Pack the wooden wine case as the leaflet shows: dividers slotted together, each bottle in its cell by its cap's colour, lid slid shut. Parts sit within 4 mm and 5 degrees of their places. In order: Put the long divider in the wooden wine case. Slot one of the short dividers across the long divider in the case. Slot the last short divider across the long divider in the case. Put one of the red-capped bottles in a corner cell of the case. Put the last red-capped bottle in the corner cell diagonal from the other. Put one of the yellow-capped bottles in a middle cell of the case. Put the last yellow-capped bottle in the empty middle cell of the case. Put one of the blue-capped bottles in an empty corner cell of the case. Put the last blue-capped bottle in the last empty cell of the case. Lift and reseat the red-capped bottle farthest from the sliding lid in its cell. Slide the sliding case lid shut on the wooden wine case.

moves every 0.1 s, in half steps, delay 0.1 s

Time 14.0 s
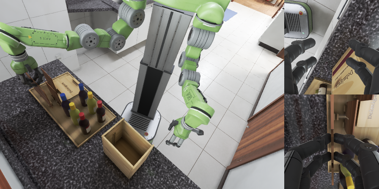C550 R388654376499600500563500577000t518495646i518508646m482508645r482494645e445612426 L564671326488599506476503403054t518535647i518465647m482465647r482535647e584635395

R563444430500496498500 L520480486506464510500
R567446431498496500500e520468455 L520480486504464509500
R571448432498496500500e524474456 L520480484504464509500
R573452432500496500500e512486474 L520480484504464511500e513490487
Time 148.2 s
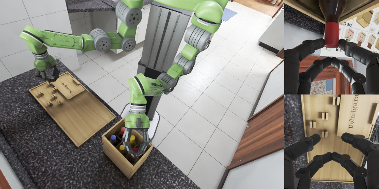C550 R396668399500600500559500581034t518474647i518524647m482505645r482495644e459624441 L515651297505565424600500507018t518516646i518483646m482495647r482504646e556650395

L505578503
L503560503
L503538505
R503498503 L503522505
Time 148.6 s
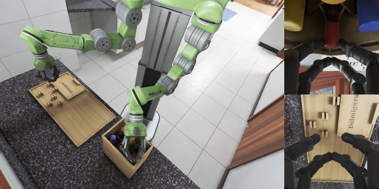C550 R396668399500600500559500581034t518474647i518524647m482505645r482495644e459624441 L516665297505565424600500507018t519516646i518483646m482495647r482504646e559656399

hold
L502500502
hold
hold
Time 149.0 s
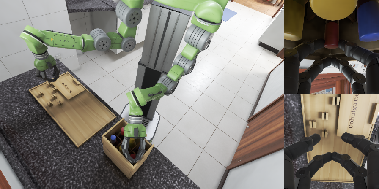C550 R396668399500600500559500581034t518474647i518524647m482505645r482495644e459624441 L515666297505564424600500507018t518516646i518483646m482495647r482504646e559656399

Lt500495497i500513494
Lt500511500i500493500
Lt500513500i500494499
Lt500513499i500493499
L504500501t500501500i500492500
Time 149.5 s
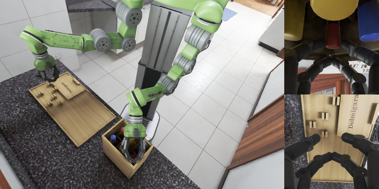C550 R396668399500600500559500581034t518474647i518524647m482505645r482495644e459624441 L515666297505565424600500507033t518528646i518478645m482495647r482504646e559656399

Lt500495501i500496502
Lt500493501i500498502
hold
Lt500498500
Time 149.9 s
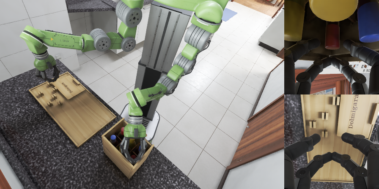C550 R396668399500600500559500581034t518474647i518524647m482505645r482495644e459624441 L515667297505565424600500507036t518525647i518473647m482495647r482504646e559656399

hold
hold
R509504523t500503500i500499500m500510500r500490501 L503476507
R518512545500502500500m500519502r500480502e519528525 L506452510e495490497
R527524570500504500500m500519502e530546538 L522430511502504502500e502480490
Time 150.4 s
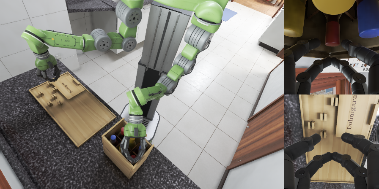C550 R398669403500600500559500580031t518477647i518524647m482512645r482489645e461626444 L515662298505564424600500506034t518523647i518474647m482495647r482504646e559655398

R532536583500506500500m500513502 L543422510507510504500e512478484
R536548584500506500500 L567424505513518505500
R538562578500506500500m500501500r500499500 L584434501515522505500
R536570568 L595442497517524508500
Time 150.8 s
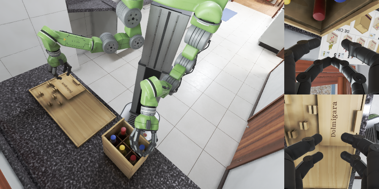C550 R403678418500600500562501578030t518477647i518523647m482524647r482476646e469634451 L525648299496569428600503497034t518523647i518474647m482495647r482504646e562652396

R534578559502504498500 L597448497519526508500
R531578552502504498500m500499500r500501500 L598460500521528507500
R528574547500504500500 L602474505521528505500
R521558535 L600496510522530503500
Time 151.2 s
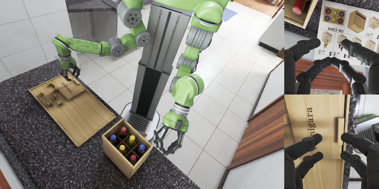C550 R410694431500600500565500576030t518477647i518523647m482523647r482476646e479644459 L545639299478578441597510478034t518523647i518474647m482495647r482504646e573646389

R514538522500502500500 L599518516522530503500
R508518510 L596536520520528502500
L590548518520528502500
L582554519520526501500
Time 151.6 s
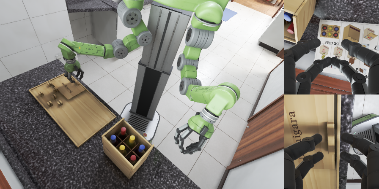C550 R413701434500600500566500575030t518477647i518523647m482523647r482477646e484649461 L568645304464585462589518458034t518523647i518474647m482495647r482504646e589641387

R500500502 L572552518516522500500
L552540516512516501500
L534526512508512500500
R500498502 L517512508504506499500
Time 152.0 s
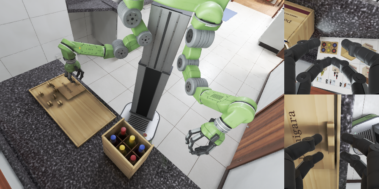C550 R413701434500600500566500575030t518477647i518523647m482523647r482477646e484649461 L580654307459588476582524448034t518523647i518474647m482495647r482504646e595640387

hold
hold
hold
hold
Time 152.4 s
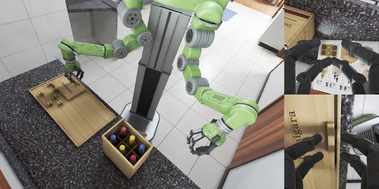C550 R413701434500600500566500575030t518477647i518523647m482523647r482477646e484649461 L580655307459588476582524448034t518523647i518474647m482495647r482504646e595640387

hold
R499500504 L498498502
R497500503
hold
hold
